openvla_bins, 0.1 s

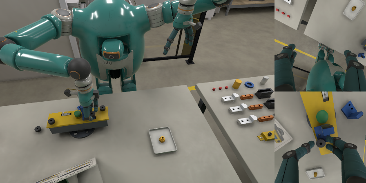R -191 92 729, -2 71 71, 3 -71 71, 30, tips 0 -24 145, 12 23 147, -12 22 146. L 181 -201 771, -2 72 70, -81 40 -43, 126, tips 0 75 145, 12 -74 147, -12 -74 147. Base. Camera 1548, 2 -71 -70

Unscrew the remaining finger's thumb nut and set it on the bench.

128 128 128 127 157 158 65 128 128 128 128 128 128 128 128 128 128 128 128 128 128 128 255 128 128 128 128 128 128 128 128 128 128 128 128
